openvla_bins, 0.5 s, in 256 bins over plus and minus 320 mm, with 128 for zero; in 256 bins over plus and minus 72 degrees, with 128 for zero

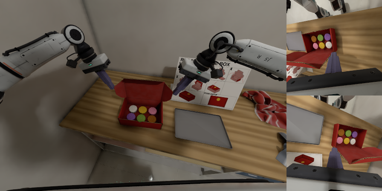R 169 -17 498, -33 60 73, -94 -31 -17, 0. L -173 -49 526, 33 66 68, -94 14 33, 0. Base. Head -2 48. Camera 1356, 0 -67 -74

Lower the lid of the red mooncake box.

106 130 127 128 128 128 0 148 134 123 128 128 128 1 128 128 128 128 128
